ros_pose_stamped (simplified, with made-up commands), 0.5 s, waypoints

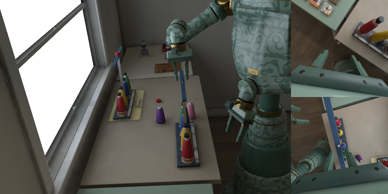R 450 -150 345, 10 16 -98, 76 -64 -2, 35. L 447 140 174, 32 -11 -94, -33 -94 -1, 70. Base. Camera 1330 859 936, -50 -74 -45, -80 60 -11
right_pose: {position: {x: 0.4503, y: -0.1497, z: 0.3446}, orientation: {x: -0.903, y: -0.418, z: -0.079, w: 0.050}}
right_gripper: {position: 0.0348}
left_pose: {position: {x: 0.4465, y: 0.1398, z: 0.1745}, orientation: {x: 0.971, y: -0.168, z: 0.167, w: 0.026}}
left_gripper: {position: 0.0697}
base: {forward: 0.0000, left: 0.0000, turn_left: 0.000}

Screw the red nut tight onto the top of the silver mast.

right_pose: {position: {x: 0.4013, y: -0.2618, z: 0.3619}, orientation: {x: -0.981, y: -0.181, z: -0.047, w: 0.049}}
right_gripper: {position: 0.0501}
left_pose: {position: {x: 0.4464, y: 0.1396, z: 0.1746}, orientation: {x: 0.971, y: -0.168, z: 0.168, w: 0.025}}
